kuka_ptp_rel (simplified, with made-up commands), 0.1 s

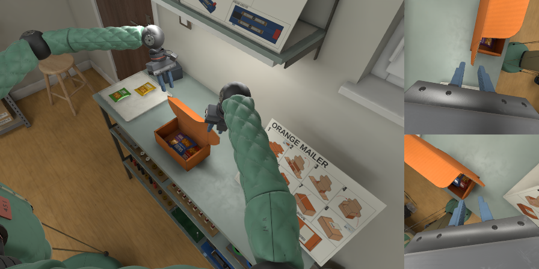R joints 107 48 -104 104 112 -70 6, 781 -175 247, 0 34 -94, 71 -66 -24, 30. L joints 85 44 -79 96 101 -83 -38, 822 155 212, -4 -34 -94, -100 1 5, 30. Torso joints 692. Base. Camera 334 -595 948, 43 47 -77, 74 -68 0

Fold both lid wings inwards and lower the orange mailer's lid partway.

R: PTP_REL {A1 -0.86, A2 0.20, A3 1.09, A4 0.09, A5 -0.62, A6 -0.42, A7 -11.44}
